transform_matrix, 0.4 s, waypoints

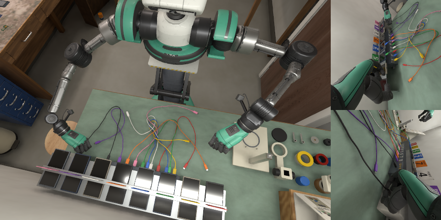R 589 -370 30, 52 3 -86, 0 100 3, 0, tips 18 37 106, 18 58 107, 6 44 75, -10 40 66, -22 39 59. L 482 281 231, 33 15 -93, -42 91 0, 14, tips 17 -26 106, 17 -68 108, 6 -44 75, -10 -40 66, -21 -39 60. Base. Camera 672 91 909, -41 -9 -91, -20 98 0
right matrix: -0.856 -0.001 0.517 0.589 0.018 0.999 0.030 -0.370 -0.516 0.035 -0.856 0.030; gripper: 0.000; thumb: 0.018 0.037 0.106; index: 0.018 0.058 0.107; middle: 0.006 0.044 0.075; ring: -0.010 0.040 0.066; little: -0.022 0.039 0.059
left matrix: -0.843 -0.423 0.334 0.482 -0.394 0.906 0.153 0.281 -0.367 -0.003 -0.930 0.231; gripper: 0.014; thumb: 0.017 -0.026 0.106; index: 0.017 -0.068 0.108; middle: 0.006 -0.044 0.075; ring: -0.010 -0.040 0.066; little: -0.021 -0.039 0.060
base: 0.000 0.000 0.000

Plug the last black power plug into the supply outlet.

right matrix: -0.854 0.003 0.521 0.600 0.020 0.999 0.027 -0.372 -0.520 0.034 -0.853 0.030; thumb: 0.017 0.036 0.107; index: 0.017 0.060 0.109; ring: -0.010 0.040 0.065; little: -0.021 0.039 0.060
left matrix: -0.843 -0.423 0.333 0.483 -0.394 0.906 0.153 0.281 -0.366 -0.002 -0.931 0.230; gripper: 0.015; index: 0.018 -0.068 0.107; middle: 0.006 -0.044 0.074; little: -0.022 -0.039 0.059
base: 0.000 0.001 0.001
